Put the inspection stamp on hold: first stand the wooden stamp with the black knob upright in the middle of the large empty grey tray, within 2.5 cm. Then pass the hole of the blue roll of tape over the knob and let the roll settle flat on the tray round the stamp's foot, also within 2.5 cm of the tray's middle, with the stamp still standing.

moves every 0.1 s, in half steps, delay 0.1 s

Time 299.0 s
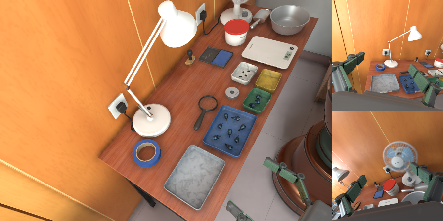C554 R620635511406507534534531589138e727704477 L523633291430507571570520568138e645673245

hold
R502492499 L502494499
R502478499e504480502 L503480497e489502502
R503458497501500502500e506460500 L503460497501500502500e483494502
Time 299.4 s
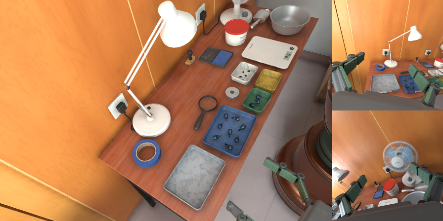C554 R620635511406507534534531589138e727704477 L523633291430507571570520568138e645673245

R503440497e507442505 L503442497e477484499
R503434497e504436510 L502436499e478470493
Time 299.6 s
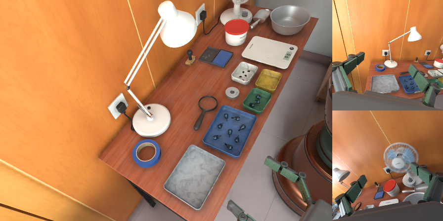C554 R621632511406507534534531589138e727701478 L523630291430507571570520568138e643673245

R500440500e504440507 L500440500e481464493
R500446503e503444503 L498444501e483464493
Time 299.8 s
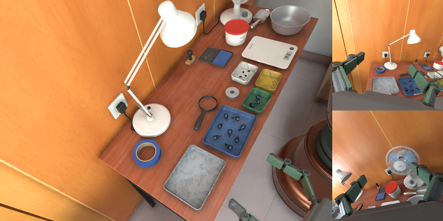C554 R621626511406506534534531589138e728696478 L524624291430506571570520568138e642670245

R498454501e505448496 L498452501499500498500e485466495
R498468501499500498500e507456483 L497464503e487474501
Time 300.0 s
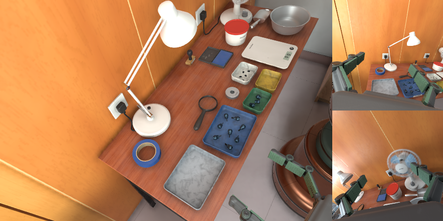C554 R621621511406506534534531589138e728691479 L523620291430506571570520568138e640667244

R497486503 Le490488504
L498496501
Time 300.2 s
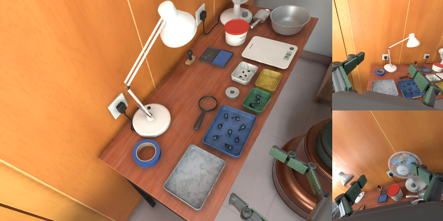C554 R621618511406506534534531589138e728687478 L523616291430506571570520568138e639665244

hold
hold
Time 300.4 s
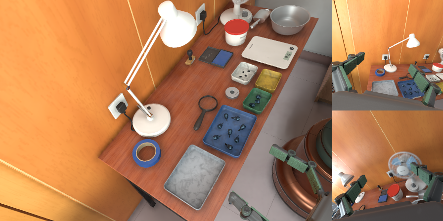C554 R621618511406507534534531589138e729686477 L523615291430507571570520568138e638664245

hold
hold
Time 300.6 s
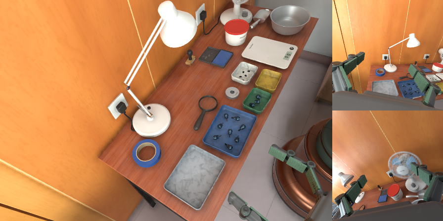C554 R620618511406507534534531589138e729686477 L523616291430507571571520568138e638665245

L496504520499498498500
L490512540499498496500
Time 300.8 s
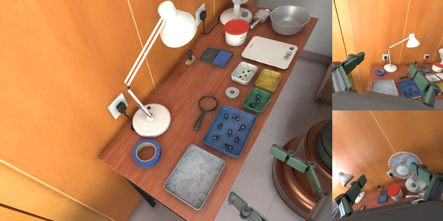C554 R620617511406507534534531589138e729686477 L523615291430507571570520568138e638664245

L484522567498496494500
L481528584498494491500
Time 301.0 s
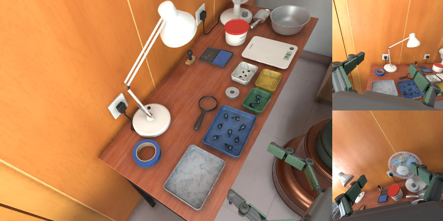C554 R620617511406507534534531589138e729686477 L522616294429508570570519568138e638664244

L476534603496492490500
L474538616495492488497
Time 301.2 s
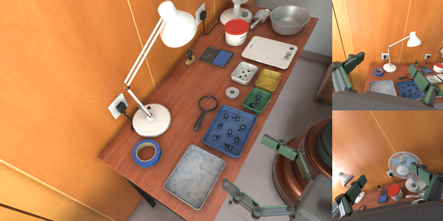C554 R620617511406507534534531589138e729686477 L520618300428510569570518569138e637663244

L472540623495492488500
L472542626495492488492
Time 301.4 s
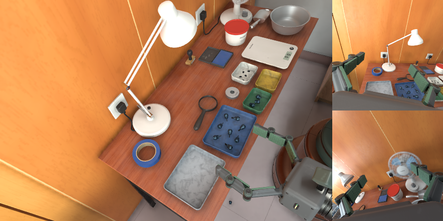C554 R620617511406507534534531589138e729686477 L518622310427513567568517571136e636659241

L474542627497490487500e415398455
L478544632497492487490e386416473
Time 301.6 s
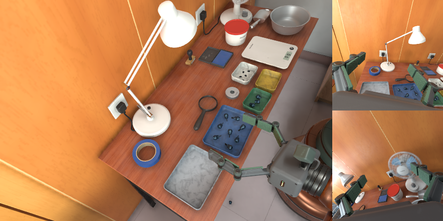C554 R620617511406507534534531589138e729686477 L515625320426516565567515572132e631653237

L479542630497492487500e363456496
L478542629495492488489e343500524
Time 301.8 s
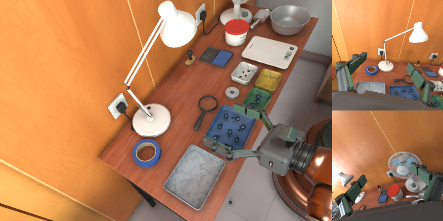C554 R620617511406507534534531589138e729685477 L513629331425520563566513574125e623645234

L478540626494490487500
L479540628494490487489
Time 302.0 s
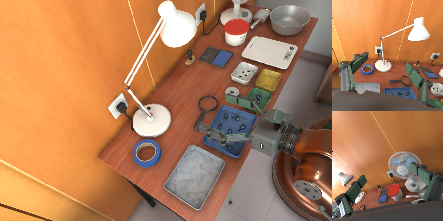C554 R620617511406507534534531589138e729685477 L511633342425523562565512575118e611644235

L482538628495490486500
L485540628495490486490
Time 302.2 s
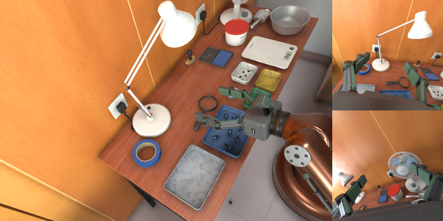C554 R620617511406507534534531589138e729685477 L509637353424526559563510577111e596647240

L486540627495490486500
L489540627494490487490
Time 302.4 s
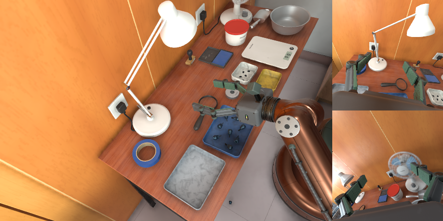C554 R620617511406507534535531589138e729685477 L508640364423530557562509578104e581648247

L493540629494490487500
L497540630494490487490
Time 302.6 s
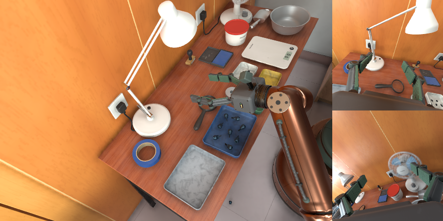C554 R620617511406507534535531589138e729685477 L506644374423533554559507580097e568650257

L500542630495492486500
L504542632495492486490
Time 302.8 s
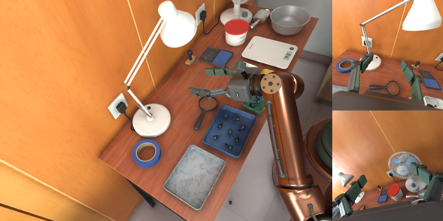C554 R620617511406507534535531589138e729685477 L506647385422537551557506582090e557654269

L510542632495492486500
L513540633495492488492
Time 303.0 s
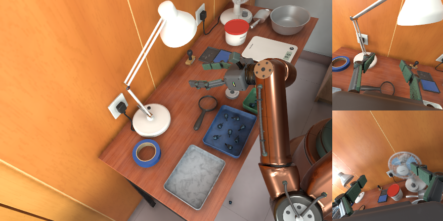C554 R620617511406507534535531588138e729685477 L505651396423541549555505583084e550659284

L519540633495492488500e459512659
L520540632497492487500e449464641
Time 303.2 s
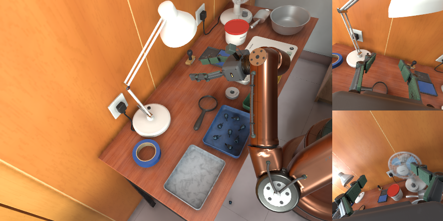C554 R620617511406507534535531588138e729685477 L506654407423544546553504585077e545663298

L523540629497492487500e441430632
L522542627495492486500e448424629
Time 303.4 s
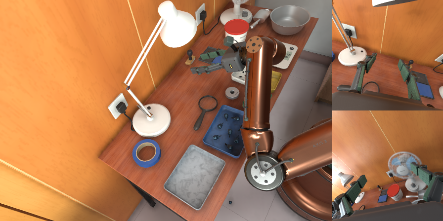C554 R620617511406507534535531589138e729685477 L507658419423547543551503586076e541662311

L520544626495492486500e465436632
L518544626495492486500e484450634
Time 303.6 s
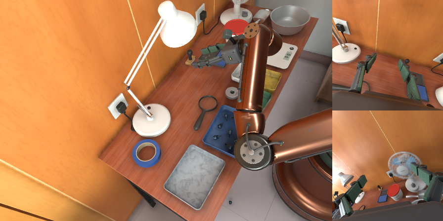C554 R620618511406507534535531588138e729685477 L509661430424550541549503587076e536656322

L515546626497492487500e499464632
L511550624497494487500e506462625
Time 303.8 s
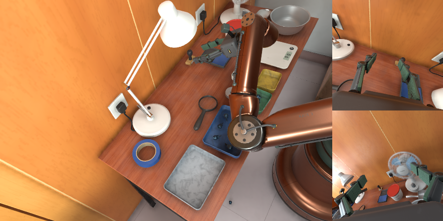C554 R620618511406507534535531588138e729685477 L510665440425554538546502589076e534651334

L502554618497494487500e507448614
L491554604497494487500e505436600
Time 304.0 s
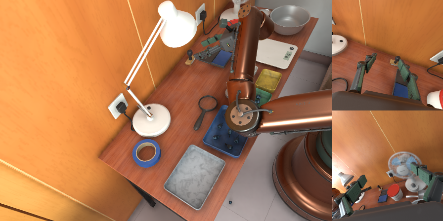C554 R620618511406507534535531589138e729685477 L511669451426557535544502590076e534648345

L478550578498494489500e502438575
L470544553499496490500e501454547
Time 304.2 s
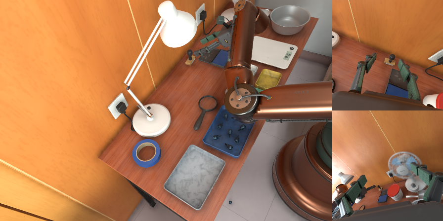C554 R620617511406507534535531589138e729685477 L511674461427560533542502591076e535643355

L473530527e499470523
Le500488506
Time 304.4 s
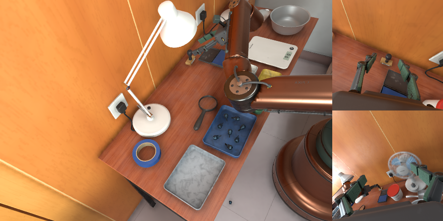C554 R620618512406507534534531588138e729685477 L508678466428562531540501592076e535638360

hold
hold
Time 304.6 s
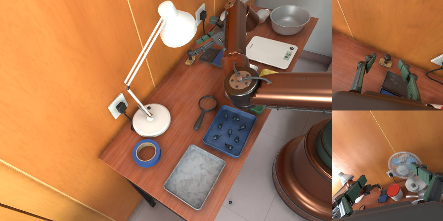C554 R620617511406507534534531589138e729685477 L506680468428563531540501592076e535637362

hold
hold
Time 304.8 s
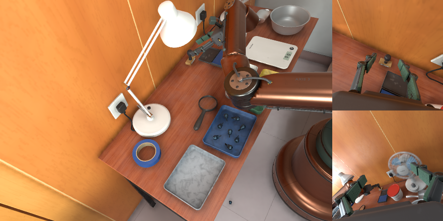C554 R620617511406507534534531589138e729685477 L506680468429563531540500592076e535637361

L494516505e500494506
L486534512500500500490e499486511
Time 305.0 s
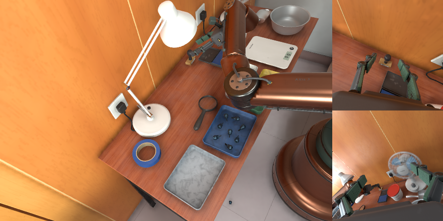C554 R620618511406507534534531589138e729685477 L506680468429563531540500592076e535637361

L475550517e502482517
L469552519500500500478e503480519
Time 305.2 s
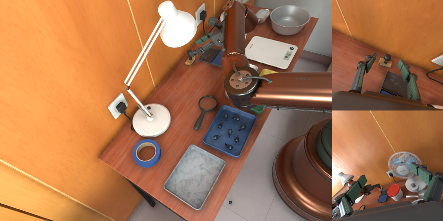C554 R620617511406507534534531589138e729685477 L505682468429563531540500592076e535636362

L468542515e502482517
L475530511e501486513
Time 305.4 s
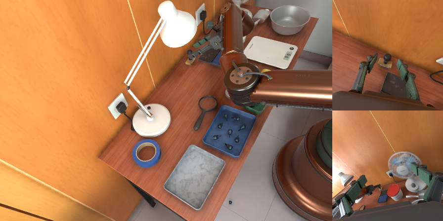C554 R620617512406507534534531589138e729685477 L503687470429563531540501592064e535634364

L484518506e500492506
hold
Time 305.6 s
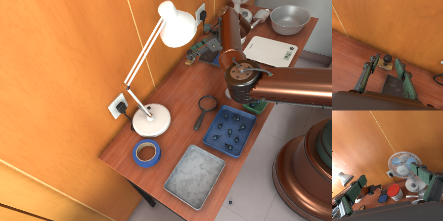C554 R620618511406507534534531589138e729686477 L500690471428563531540501592054e536633365

hold
L499500498502500499464
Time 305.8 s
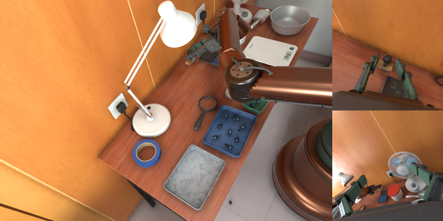C554 R620617511406507534534531589138e729685477 L499691472429563531540500592054e536633366

L499500498
hold
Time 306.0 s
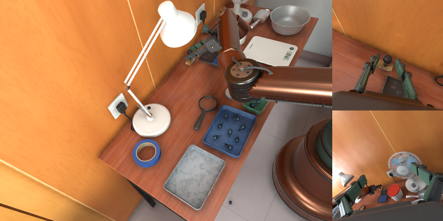C554 R620617511406507534534531589138e729685477 L499691472429563531540500592053e536633366

hold
hold
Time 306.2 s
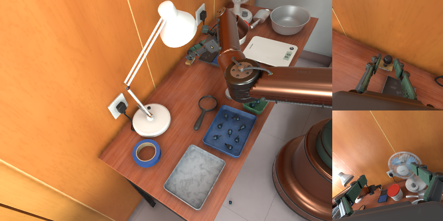C554 R620617511406507534534531589138e729685477 L499691472429563531540500592040e535633365

hold
hold
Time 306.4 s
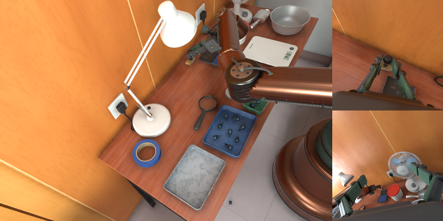C554 R620617511406507534534531589138e729685477 L499691472429563532540500592028e535633365

hold
hold
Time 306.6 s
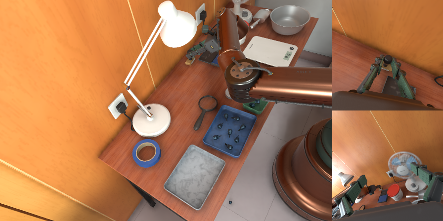C554 R620617511406507534534531589138e729685477 L499691472429563532540499592027e535633365

hold
L506478498
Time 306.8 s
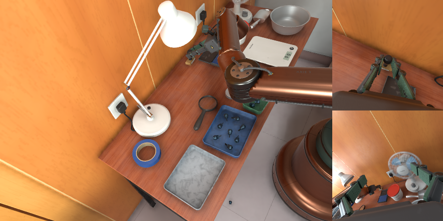C554 R620617511406507534534531589138e729685477 L499691472429563532540499592027e535633365

L512456492
L517428480
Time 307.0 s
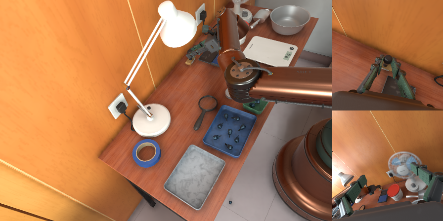C554 R620618511406507534534531589138e729686477 L500690471429563532540499592027e535632365

L519416462
L513418427498496501500
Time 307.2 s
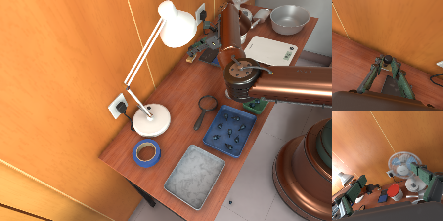C554 R620617511406507534534531589138e729686477 L501684470429563532540499591027e534630364

L508434397499492498500
L498460371499488498500
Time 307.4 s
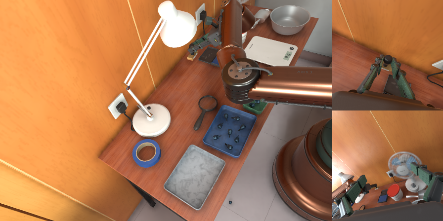C554 R620617512406507534534531589138e729686477 L503676464429563531540500592027e532626360

L492482361499486498500
L488494356498486501500
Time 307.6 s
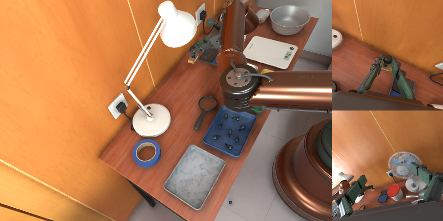C554 R620617511406507534534531589138e729686477 L503673453428563529537499593027e529624352

L487498355498486501500e482482385
L488500353497486500500e488482383
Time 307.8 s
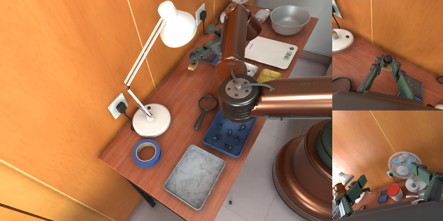C554 R620618511406507534534531589138e729686477 L502673441427563527534499594027e527623342

L487500352499486498500e495478382
L488502353499486498500e500478382
